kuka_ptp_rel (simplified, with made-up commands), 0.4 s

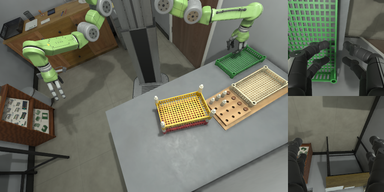R joints 34 -21 76 60 139 122 74, 468 -453 233, 25 -16 -96, 85 51 13, 126, tips 18 -74 147, 18 74 147, -18 74 147, -18 -74 147. L joints 83 4 48 39 36 -111 -19, 138 665 70, 0 0 -100, -88 -47 1, 26, tips 18 21 147, 18 -21 147, -18 -21 147, -18 21 147. Torso joints 812. Base. Camera 882 189 807, -49 -17 -86, -2 98 -18

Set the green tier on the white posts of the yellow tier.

R: PTP_REL {A1 -0.07, A2 -0.11, A3 0.08, A4 0.09, A5 -0.07, A6 0.05, A7 0.02}
L: PTP_REL {A1 -0.05, A2 1.08, A3 -2.05, A4 -0.64, A5 -1.11, A6 2.24, A7 -1.06}
L: GRIP(19.6)
L: SET_thumb({thumb_x 0.0, thumb_y -4.7, thumb_z -0.2})
L: SET_index({index_x 0.0, index_y 5.1, index_z -0.1})
L: SET_middle({middle_x 0.0, middle_y 4.5, middle_z -0.1})
L: SET_ring({ring_x 0.0, ring_y -3.9, ring_z 0.0})
